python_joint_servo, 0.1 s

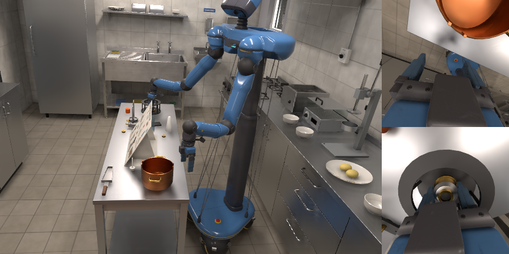R joints 55 31 57 3 -80 -21, 417 -671 44, 12 -8 -99, -56 -83 0, 56. L joints 23 12 100 0 -112 -22, 467 380 117, 0 0 -100, 2 -100 0, 94. Torso joints 801. Base. Camera 969 1617 962, -34 -84 -42, -94 35 7
right.servo_j([0.956, 0.546, 0.988, 0.056, -1.395, -0.362])
right.gripper.move(0.056)
left.servo_j([0.402, 0.211, 1.737, 0.000, -1.949, -0.385])
left.gripper.move(0.094)
torso.move(0.801)
base.move(0.000, 0.000, 0.000)

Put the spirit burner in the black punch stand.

right.servo_j([0.955, 0.551, 0.955, 0.056, -1.368, -0.364])
right.gripper.move(0.066)
